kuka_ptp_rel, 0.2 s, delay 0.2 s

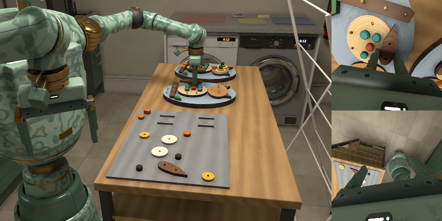R joints 128 52 -103 99 -112 121 -135, 481 -283 267, 1 0 -100, -65 -76 0, 110. L joints 69 94 -73 88 121 -93 -136, 361 611 64, 0 0 -100, -37 93 -1, 36. Torso joints 307. Base. Camera 912 -631 594, -44 77 -45, 87 49 -2

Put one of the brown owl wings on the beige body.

L: PTP_REL {A1 -0.32, A2 -0.26, A3 -0.31, A4 -0.27, A5 -0.36, A6 0.82, A7 -0.38}
L: GRIP(0.0)
